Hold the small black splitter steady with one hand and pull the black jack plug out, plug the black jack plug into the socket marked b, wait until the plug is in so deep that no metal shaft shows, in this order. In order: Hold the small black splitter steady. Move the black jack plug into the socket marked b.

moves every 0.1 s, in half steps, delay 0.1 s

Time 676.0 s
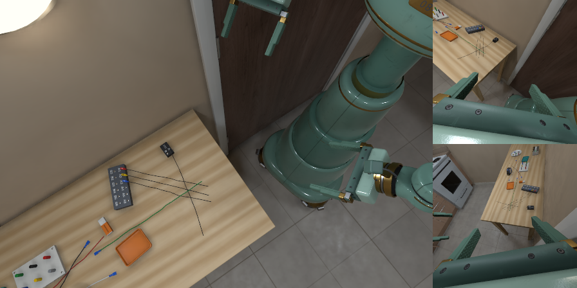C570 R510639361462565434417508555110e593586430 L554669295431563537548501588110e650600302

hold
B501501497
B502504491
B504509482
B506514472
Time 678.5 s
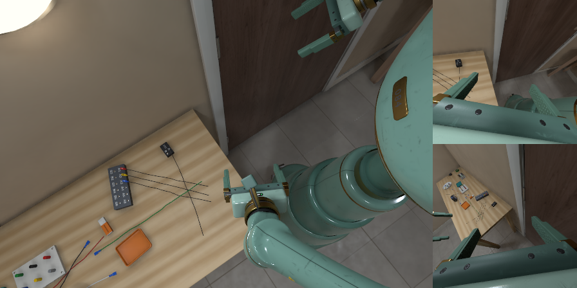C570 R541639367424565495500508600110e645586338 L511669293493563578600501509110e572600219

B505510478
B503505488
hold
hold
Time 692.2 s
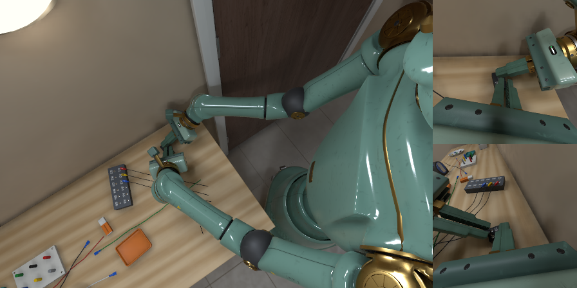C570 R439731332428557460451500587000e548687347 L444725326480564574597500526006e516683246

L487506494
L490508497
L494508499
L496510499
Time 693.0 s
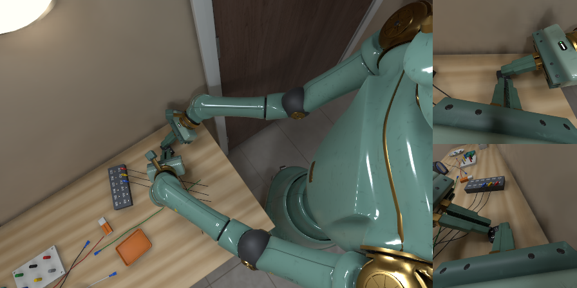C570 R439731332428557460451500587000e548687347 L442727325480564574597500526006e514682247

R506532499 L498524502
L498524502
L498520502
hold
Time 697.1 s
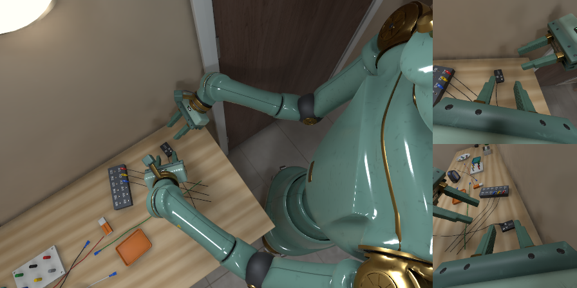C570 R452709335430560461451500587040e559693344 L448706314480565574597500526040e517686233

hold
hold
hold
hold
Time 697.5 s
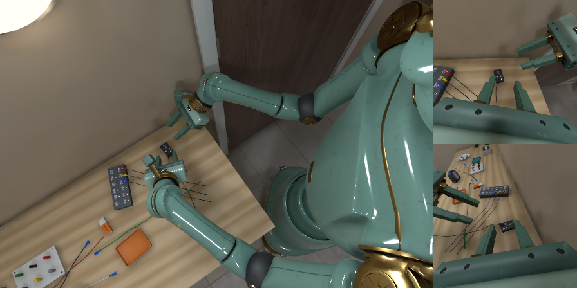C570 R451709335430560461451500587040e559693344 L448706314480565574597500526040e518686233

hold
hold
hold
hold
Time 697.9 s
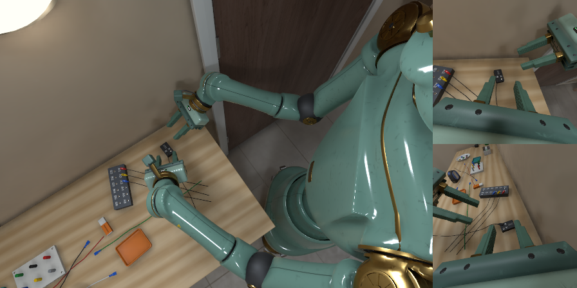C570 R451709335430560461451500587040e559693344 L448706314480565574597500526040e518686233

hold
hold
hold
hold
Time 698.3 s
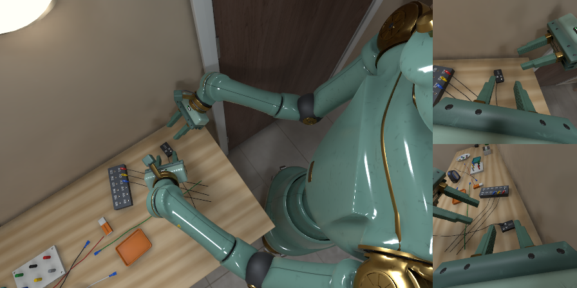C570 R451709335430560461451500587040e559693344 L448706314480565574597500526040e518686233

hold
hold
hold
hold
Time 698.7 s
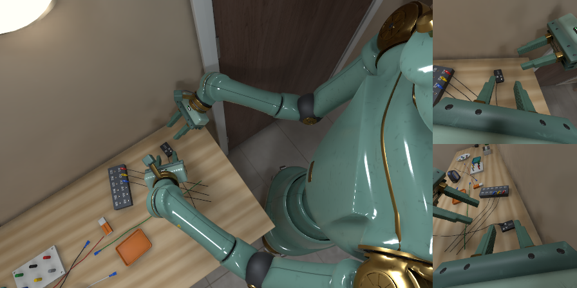C570 R451709335430560461451500587040e559693344 L448706314480565574597500526040e518686233

done
